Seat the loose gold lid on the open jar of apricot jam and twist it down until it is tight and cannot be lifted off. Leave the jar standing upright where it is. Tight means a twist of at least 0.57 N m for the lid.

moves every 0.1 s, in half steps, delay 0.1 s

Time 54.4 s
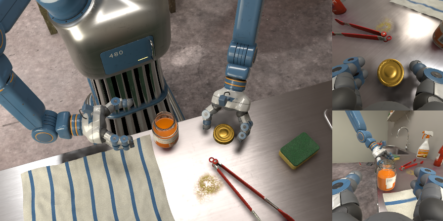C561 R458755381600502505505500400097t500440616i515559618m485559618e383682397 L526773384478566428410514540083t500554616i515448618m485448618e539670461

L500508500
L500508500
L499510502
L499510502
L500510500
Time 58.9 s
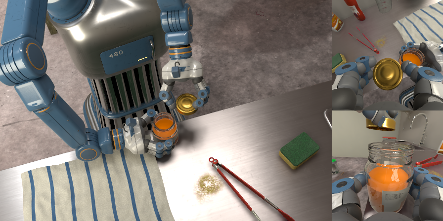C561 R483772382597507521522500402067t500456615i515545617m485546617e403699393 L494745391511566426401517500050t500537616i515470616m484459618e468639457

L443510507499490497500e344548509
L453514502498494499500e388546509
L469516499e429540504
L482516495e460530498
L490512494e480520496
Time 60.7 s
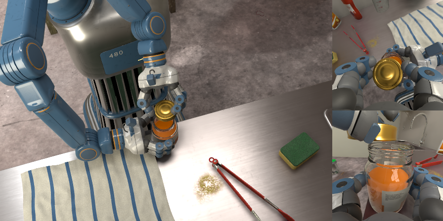C561 R483772382597507521521500402067t500456615i515545617m485546617e403698393 L484749387515566426402517496050t500537616i515470616m485459618e436654458

L498498492e490508501
L496498491e491508500
L497500489e489510499
L499500490e489510499
L498498492e489510499
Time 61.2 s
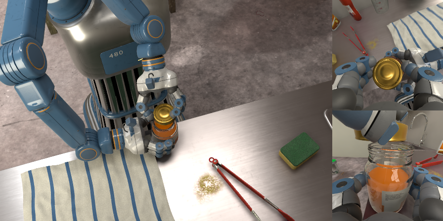C561 R483772382597507521521500402067t500456615i515545617m485546617e403699393 L483749385515566426402517496050t500537616i515470616m486459618e433657458

L498498492e488510500
L499500490m501514497e489512499
L499502490e489512499
L497504494e492512498
L499508497e493512496
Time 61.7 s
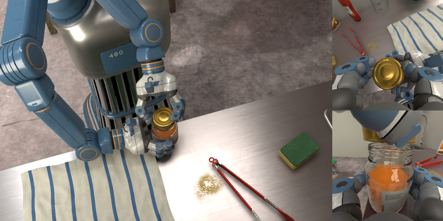C561 R483772382597507521521500402067t500456615i515545617m485546617e403698393 L483749382515566426402517496050t500537616i515470616m485459618e431660457

L500508500
L500510500
L499510502
L499510502
L500510500
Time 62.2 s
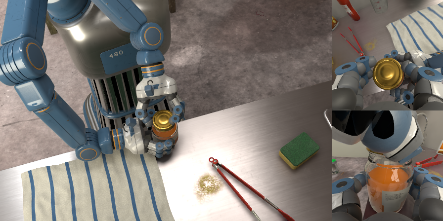C561 R483772382597507521521500402067t500456615i515545617m485546617e403698393 L483752382515566426402517496050t500537616i515470616m485459618e430663456

L500510500e490516497
L501510503e488518498
L500500500e503498499
hold
hold
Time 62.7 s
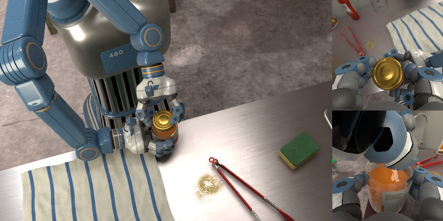C561 R483772382597507521521500402067t500456615i515545617m484546617e403699393 L483752382514566426402517496050t500537616i515470616m486459618e429664456

hold
hold
hold
L502500501501512498500
L501500503501528498500t500491498i500501500m500515497
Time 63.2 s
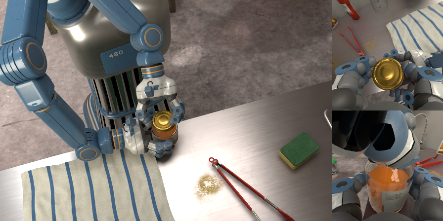C561 R483772382597507521521500402067t500456615i515545617m484546617e403699393 L483752382512566426402517499050t500537616i515470616m486459618e430664455

L501500503500542500500i500502500
L501500503500550500500
L503502504500554500500
L503502504500556500500
L503500504502556501500
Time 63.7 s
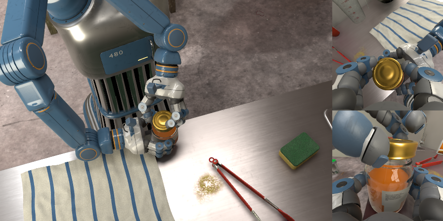C561 R483772382597507521521500402067t500456615i515545617m484546617e403698393 L483752382475566429414518547049t500537616i515472616m485459618e443664445

L503500504502554501500t500493499m500512498
L503500504500546500500t500498500m500504500e546516471
L503500504500536500500t500501500i500499500m500499500
L501502503500520500500t500501500i500498500m500499500
Lt500502500i500497500m500499500
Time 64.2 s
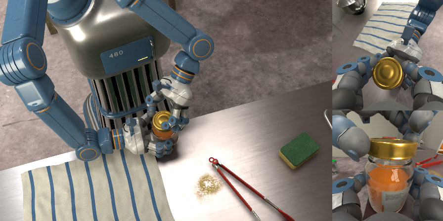C561 R483772382597507521521500402067t500456615i515545617m485546617e403698393 L483753383454566441432517572052t500539616i515472616m486457618e454667439

L502500501500502500500t500502500i500497500m500498500
L500498500503500499500t500506500i500492501m499495500
L500500500515490490500t500509499i500486501m499493499
L501502498530476480500i500487501m499496499
L498502499538460477500t500504500m500499500e427496537
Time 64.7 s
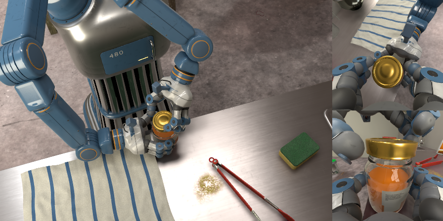C561 R483772382597507521521500402067t500456615i515545617m485546617e403698393 L483753383463576446428514568067t500546616i515460617m485452618e449666442

L501500498541444479500t500501500m500502500
L501502498541436484500i500497500m500503500e447498534
L501502498538432489500
L501502498540432495500
L503502499541430500500
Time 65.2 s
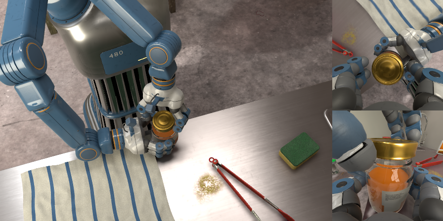C561 R483772382597507521521500402067t500456615i515545617m484546617e403699393 L483754382501596473401505516070t500547616i515455617m485454617e435668448

L503504499541434504500t500495500i500505500m500505500
L503504502543442510500e524548461
L503502502534458510500t500495500m500505500
L503502502516480504500t500495500i500505500m500505500
L501500503t500500501i500505500m500505500
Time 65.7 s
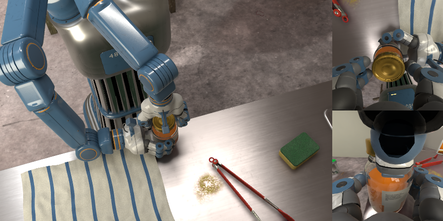C561 R483772382597507521521500402067t500456615i515545617m485546617e403698393 L484754382501600500402501480061t500543616i515460617m485459618e439678441

L498500503500500500500t500501500i500505500m500505500
L499500502i500505500m500505500
Li500505500m500505500
Li500499500m500505500
Lt500498500i500501500m500502500
L497500498t500493499i500504499m500504499
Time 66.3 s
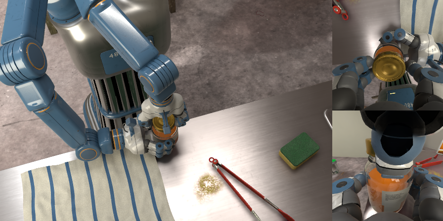C561 R483772382597507521521500402067t500456615i515545617m485546617e403698393 L484754382501600500402501480057t500544616i515464617m485465618e439678441

Lt500488498i500508498m500507498
Rt500510499m501491499 Lt500488498i500509498m500509497
Lt500488498i500510498m500510497
hold
Rt500513498i500489499m501489499 Lt500486497i500512497m501512497
Rt500521495i500483497m501482497 Lt500478493i500518494m501519493
Rt500526492i500478495m501478495 Lt500475491i500521492m501521492
Li500521492m501522492
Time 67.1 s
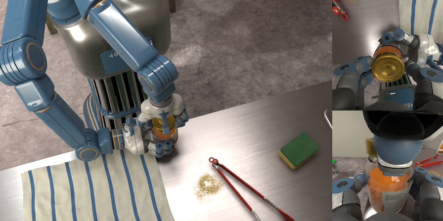C561 R483772382597507521521500402065t500457615i515545617m485545617e403698393 L484755382501600500402501480052t500540615i516466617m484466617e439678441

Rt500526491i500477495m501477495 Lt500475491i499521492
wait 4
L501498503
hold
Li498521492m502522492
L502498501
hold
L502498501500504500500
L501498503500520500500
L499498502500540500500
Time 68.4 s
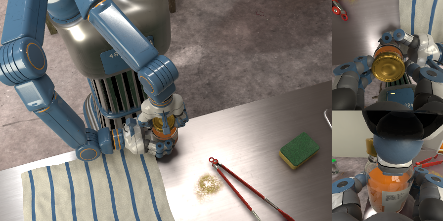C561 R483772382597507521521500402065t500458615i515545617m485545617e403698393 L484755382501600500402501483052t500541615i516466617m484466618e439677441

L499498502500562500500
L502498501500580500500e509486500
L502498501502592501500
L502498501500598500500
L502500501500602500500e515478502
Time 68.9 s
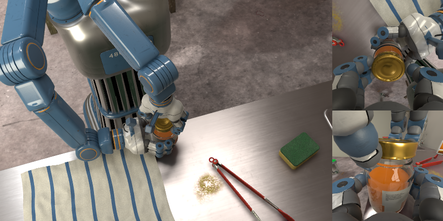C561 R483772382597508521521500402065t500458615i516545617m485545617e403698393 L484755382501600500418501557052t500541615i516466617m485466618e443672441

L501500503500604500500i497521492m503522491
L499498502500602500500e520478502
L502498501502602501500
L502498501502604501500e525478500
L502498501500604500500
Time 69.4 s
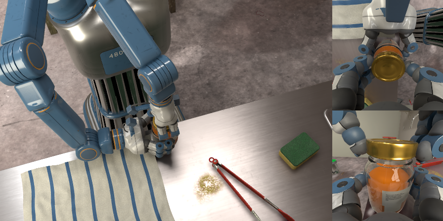C561 R483772382597508521521500402065t500458615i515545617m485545617e403698393 L484755382500600499502501600052t500541615i517466617m485466618e448666442

L501498503500602500500
L501498503501602498500i495521492e527480501
L502498501501602498500
L502498501501602498500e530482499
L502498501502602501500
